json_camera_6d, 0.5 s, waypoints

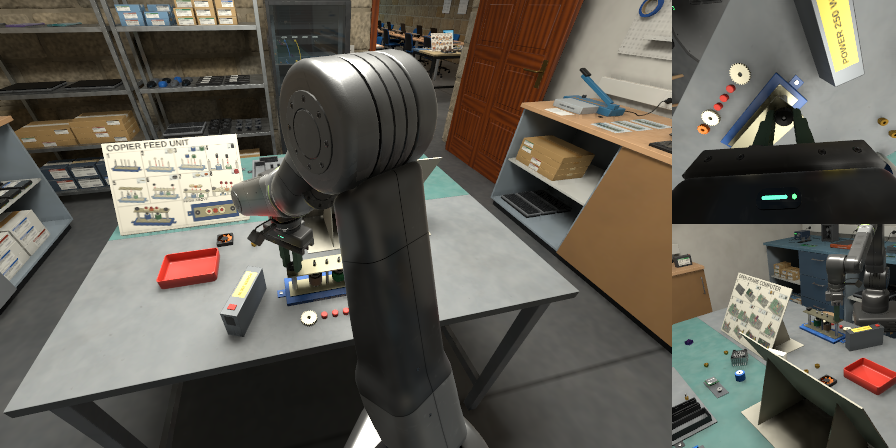R -110 101 725, 0 80 60, -86 -31 41, 25. Base. Camera 625, 0 -80 -61
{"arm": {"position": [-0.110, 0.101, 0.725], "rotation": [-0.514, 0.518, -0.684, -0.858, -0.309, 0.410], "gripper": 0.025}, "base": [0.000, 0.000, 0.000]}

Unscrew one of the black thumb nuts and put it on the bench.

{"arm": {"position": [-0.110, 0.101, 0.725], "rotation": [0.599, 0.482, -0.639, -0.801, 0.364, -0.476], "gripper": 0.000}, "base": [0.000, 0.000, 0.000]}
